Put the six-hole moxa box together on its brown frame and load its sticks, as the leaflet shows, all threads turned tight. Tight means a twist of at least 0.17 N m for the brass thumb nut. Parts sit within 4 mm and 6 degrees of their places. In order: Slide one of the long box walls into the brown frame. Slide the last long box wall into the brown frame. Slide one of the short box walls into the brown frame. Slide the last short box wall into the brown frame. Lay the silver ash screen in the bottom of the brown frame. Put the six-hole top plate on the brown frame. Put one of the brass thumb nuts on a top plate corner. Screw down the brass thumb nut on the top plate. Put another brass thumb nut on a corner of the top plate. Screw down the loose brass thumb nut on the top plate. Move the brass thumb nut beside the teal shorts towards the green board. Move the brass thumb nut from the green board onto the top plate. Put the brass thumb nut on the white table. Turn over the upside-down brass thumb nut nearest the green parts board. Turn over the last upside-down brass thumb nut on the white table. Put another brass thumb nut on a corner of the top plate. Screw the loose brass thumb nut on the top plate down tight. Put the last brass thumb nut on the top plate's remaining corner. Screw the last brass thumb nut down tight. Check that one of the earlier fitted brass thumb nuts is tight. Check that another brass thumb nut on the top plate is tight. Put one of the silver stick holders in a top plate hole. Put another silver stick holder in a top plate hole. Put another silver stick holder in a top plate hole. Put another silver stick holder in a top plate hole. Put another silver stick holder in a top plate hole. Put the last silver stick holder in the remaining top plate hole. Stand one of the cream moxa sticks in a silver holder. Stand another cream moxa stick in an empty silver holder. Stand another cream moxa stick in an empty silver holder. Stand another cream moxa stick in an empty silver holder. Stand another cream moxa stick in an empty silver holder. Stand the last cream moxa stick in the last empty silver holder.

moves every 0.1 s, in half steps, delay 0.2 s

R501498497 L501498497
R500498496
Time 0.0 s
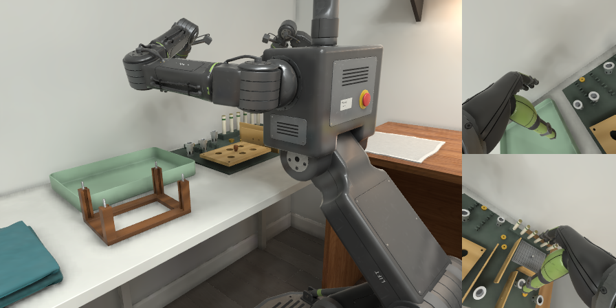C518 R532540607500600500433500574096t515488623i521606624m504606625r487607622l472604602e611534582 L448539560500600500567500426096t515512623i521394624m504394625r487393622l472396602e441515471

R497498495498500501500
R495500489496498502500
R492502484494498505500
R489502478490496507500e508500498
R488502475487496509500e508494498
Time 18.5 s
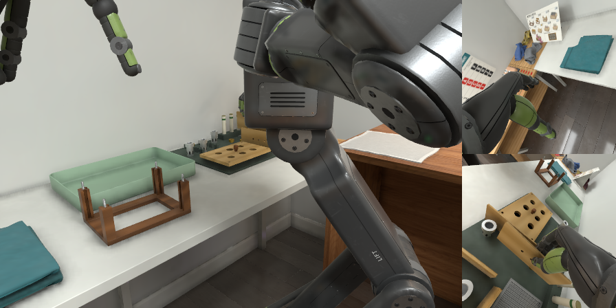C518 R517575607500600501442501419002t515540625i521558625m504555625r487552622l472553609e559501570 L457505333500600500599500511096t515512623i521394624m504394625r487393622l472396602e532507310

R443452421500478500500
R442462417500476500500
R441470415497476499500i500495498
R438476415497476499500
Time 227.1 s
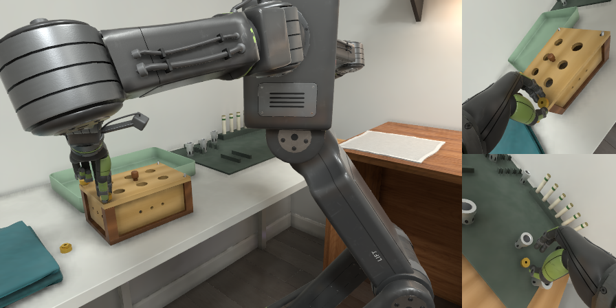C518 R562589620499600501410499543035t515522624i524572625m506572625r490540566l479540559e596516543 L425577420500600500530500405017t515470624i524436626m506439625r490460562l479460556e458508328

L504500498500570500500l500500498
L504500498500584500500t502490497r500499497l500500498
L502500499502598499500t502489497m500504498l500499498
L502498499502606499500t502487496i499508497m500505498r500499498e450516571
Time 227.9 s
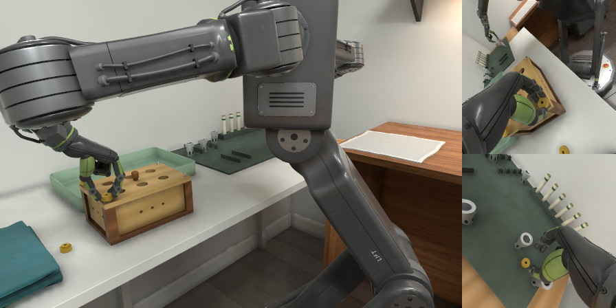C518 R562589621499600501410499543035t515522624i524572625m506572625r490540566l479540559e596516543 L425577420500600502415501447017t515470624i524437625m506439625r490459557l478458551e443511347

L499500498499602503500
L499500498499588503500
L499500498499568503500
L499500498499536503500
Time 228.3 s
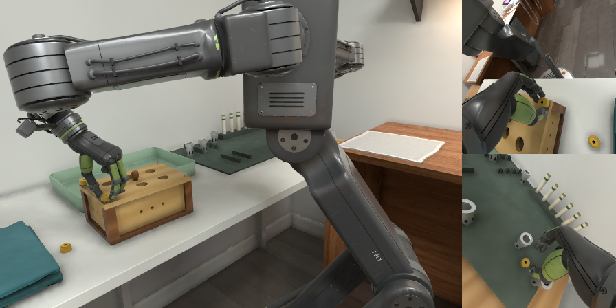C518 R562589621499600501410499543035t515522624i524572625m506572625r490540566l479540559e596516543 L426577421501600502402501521016t516469624i524436625m506440624r490458556l478458551e435510365

hold
L496500497500502500500t500488496m500503499r500499500
Lt500491498i499508498m500502500
Lt500490497i499509498m500503499
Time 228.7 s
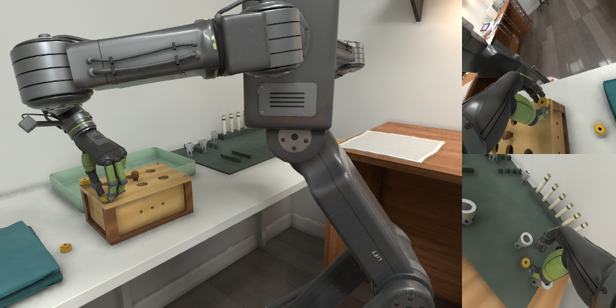C518 R562589621499600501410499543035t515522624i524572625m506572625r490540566l479540559e596516543 L426577421501600501410500543016t516469624i524436625m506439625r489458556l478458551e434510370

L499500498500498500500t500492498i499507498m500503499
L499500498500492500500t500498499i500502499m500501499
L498500496500480500500t500501500i500499500m500499500
L500498496500454500500t500503500i500497500m500497500e506500475
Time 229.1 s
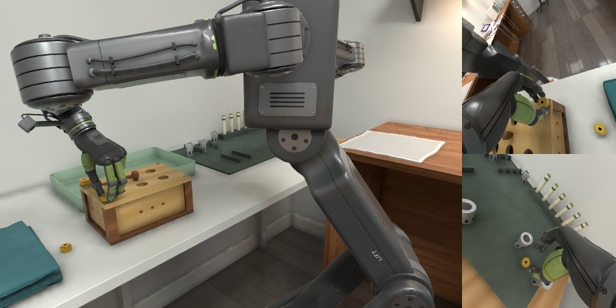C518 R562589621499600501410499543035t515522624i524572625m506572625r490540566l479540559e596516543 L426577421501600501410500543017t516470624i524436626m506439625r490457556l478458551e434510370

L500496496500430500500t500505500i499495500m500494500r500501500
L500496496500412500500t500506500i500495500m500493500r500500503l500500503
L500498496500402500500t500503500i500498500r500502506l501502505e526502427
L498498496500398500500r500501504l500501503
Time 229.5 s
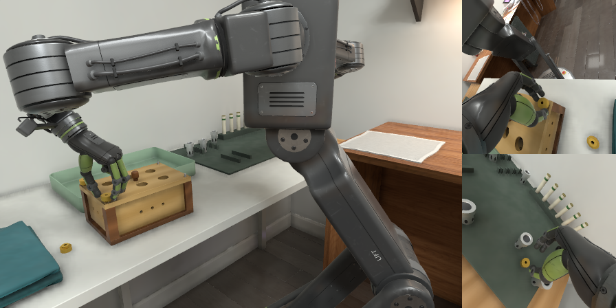C518 R562589621499600501410499543035t515522624i524572625m506572625r490540566l479540559e596516543 L425577420500600501400500503026t515474624i524431625m506434625r490458556l478458551e436511365

L498498496500396500500r500503504l501502505e540496418
L501498497502394499500r500502503
L501498497500396500500r500501503e552488419
L501500497500400500500l500500502
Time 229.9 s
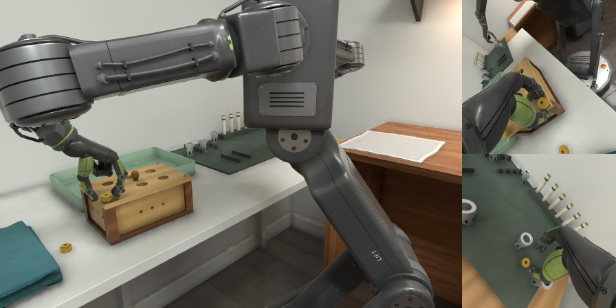C518 R562589621499600501410499543035t515522624i524572625m506572625r490540566l479540559e596516543 L425577420500600500427500432031t515476624i524430626m506430625r490460562l479461557e442511348

L499500498501406502500r500499502l500500501e543474443
L499500498501418502500
L499498498501432502500
L499500498501438502500
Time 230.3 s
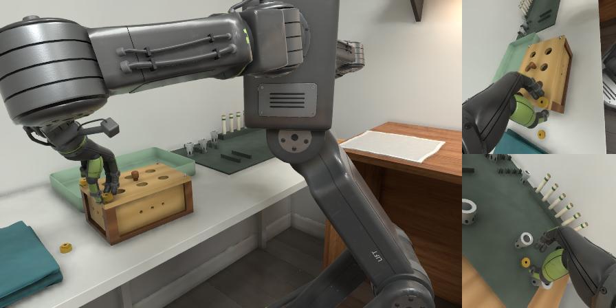C518 R562589620499600501410498543035t515522624i524572625m506572625r490540566l479540559e596516543 L425577419500600500492500400031t515476624i524430626m506430625r490460565l478461560e452507333

L497500499500438500500t500491500i500505500m500505500
L497500499502438499500e516526488
L497500499503438501500t500497500i500506500m500505500e519548489
L496500497501452502500t500503500i500505500m500505500
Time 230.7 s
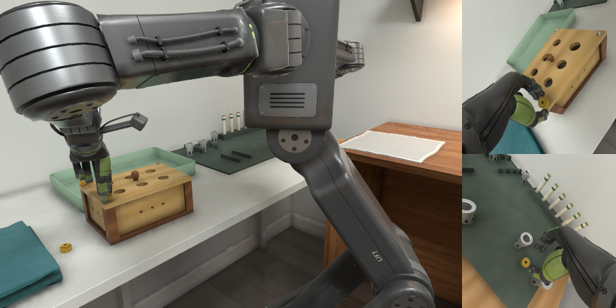C518 R562589621499600501410499543035t515522624i524572625m506572625r490540566l479540559e596516543 L425577420500600500544500410022t515471624i524434626m506434625r490460566l479461560e458507328

L496500500501472502500t501500500i500501500m501500500
L496500500500496500500t501492499i499503499m500501499r500500499l500500499
L499500498500516500500t502485496i499504498m500503498r500500497l501500497
L501500497500536500500i499505498e496480502
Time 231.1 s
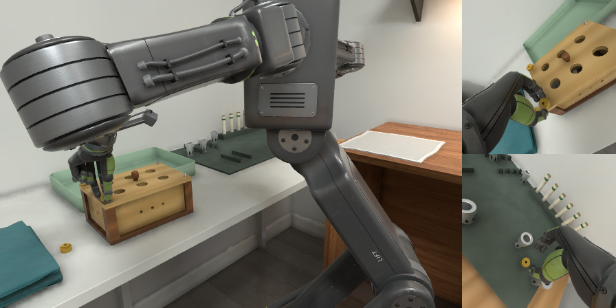C518 R562589620499600501410499543035t515522624i524572625m506572625r490540566l479540559e596516543 L425577420499600501563502422021t514473624i524437626m506437625r490460566l478461560e459512328

L500502500499552498500i499506498m500503499r500500497l501499497e486462507
L498500501499560498500t501491498i499508498r500500497l501499497
L500500500499560498500t501490498
L500500500500562500500t501491498r500500497l500500498
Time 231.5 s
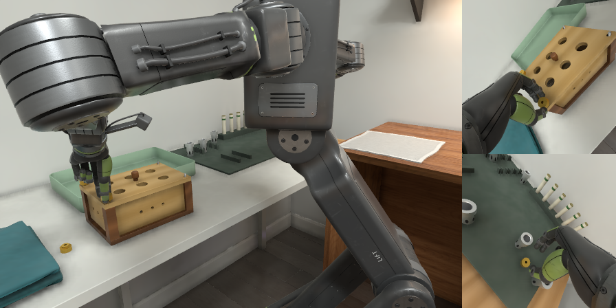C518 R562589620499600501410498543035t515522624i524572625m506572625r490540566l479540559e596516543 L425577419499600500537501407017t514469624i524436625m506439624r490460562l479460556e458507328

L502500499502564499500i499507498l500500498
L502500499501570497500r500499497l500500498e474508528
L502498499501584497500t502489497l500499498
L502498499502598499500i499508498r500499498
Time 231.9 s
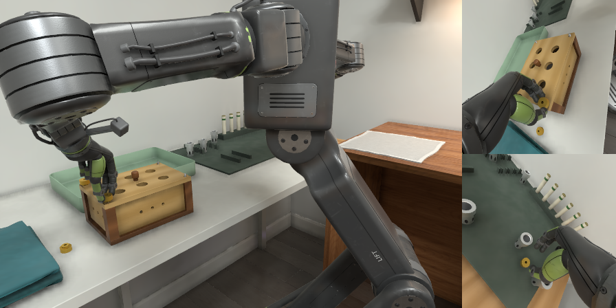C518 R562589621499600501410499543035t515522624i524572625m506572625r490540566l479540559e596516543 L425577420500600501491501400017t514469624i524436625m506439624r490460559l479460553e454507332

L502500499503604501500t502490497r500499499l500499499e452516570
L502500499503606501500i499507498r500499499l500499499
L502498499500606500500r500499499e455502585
L502500499500606500500r499499499
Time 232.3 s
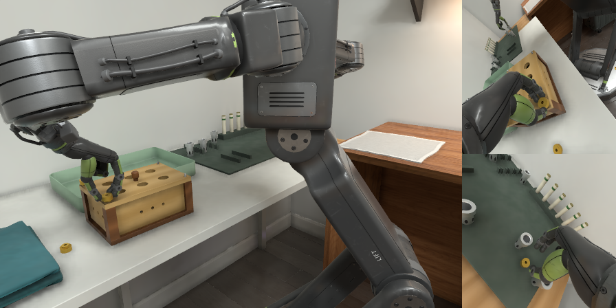C518 R562589621499600501410499543035t515522624i524572625m506572625r490540566l479540559e596516543 L425577420500600502426501433017t514469624i524436626m506439624r490459557l478459551e445510344

L502500499498606501500t502488497i499508498m500503499r499499499e466494586
L501500497499600503500t502487496i499509497
L499500498499586503500t502486496i499510497m500504499r500499500
L499500498500564500500m500504498
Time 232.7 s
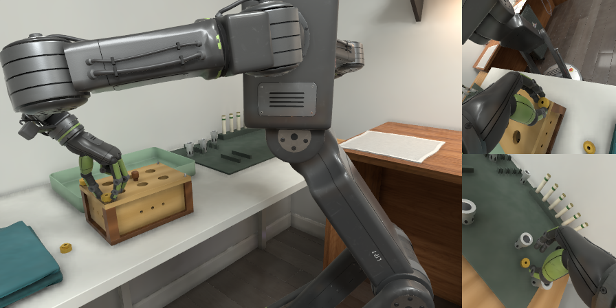C518 R562589621499600501410499543035t515522624i524572625m506572625r490540566l479540559e596516543 L426577421501600502400501506017t515469624i524436626m506439624r490458556l478458551e436510362

L498500496500532500500t501485496i498512497m500505498e494492521
Lt501486496i498511497
Lt501490497i498509497m500503499
Lt502488497i498510497
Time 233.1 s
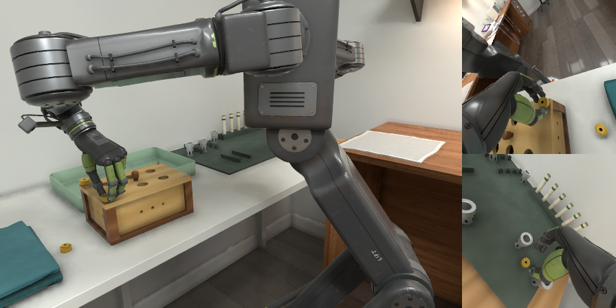C518 R562589621499600501410499543035t515522624i524572625m506572625r490540566l479540559e596516543 L426577421501600502410501543016t514469624i524436626m506439624r490457556l478458551e434509370

Lt501492498i499507498m500503499
L498500496499492503500t500498500i500502500m500501500
L498498496498478501500t500501500i500498500m500499500
L498498496500452500500t500503500i500496500m500496500
L497498495500426500500t501505500i500494500m500494500r500501501l500500501
